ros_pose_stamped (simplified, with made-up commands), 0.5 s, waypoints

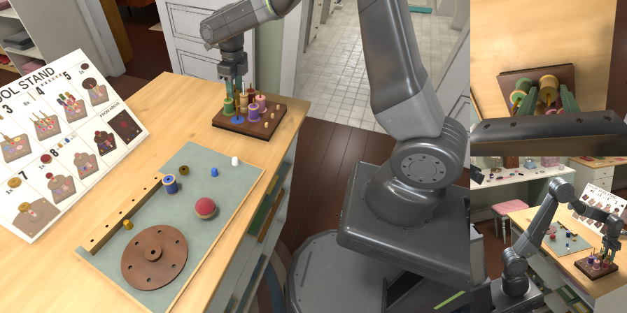R 575 -179 72, 0 0 -100, -8 -100 0, 41. Base. Camera 225 498 541, 34 -62 -71, -90 -42 -6
pose: {position: {x: 0.5751, y: -0.1794, z: 0.0717}, orientation: {x: -0.999, y: 0.041, z: 0.001, w: 0.000}}
gripper: {position: 0.0408}
base: {forward: 0.0000, left: 0.0000, turn_left: 0.000}

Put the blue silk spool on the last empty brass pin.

pose: {position: {x: 0.5750, y: -0.1768, z: 0.1151}, orientation: {x: -0.999, y: 0.046, z: 0.000, w: 0.003}}
base: {forward: -0.0001, left: 0.0000, turn_left: 0.000}
